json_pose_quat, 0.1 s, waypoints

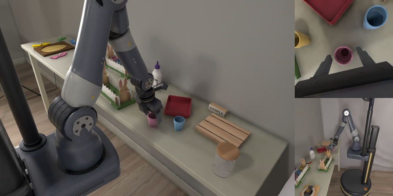R 407 48 895, 30 4 -95, 14 -99 0, 70. Base. Camera -64 -529 1501, 50 66 -56, 81 -59 2
{"arm": {"position": [0.407, 0.048, 0.895], "rotation": [0.011, -0.986, -0.068, -0.155], "gripper": 0.070}, "base": [0.000, 0.000, 0.000]}

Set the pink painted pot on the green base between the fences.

{"arm": {"position": [0.406, 0.048, 0.896], "rotation": [0.007, -0.986, -0.068, -0.154], "gripper": 0.044}}
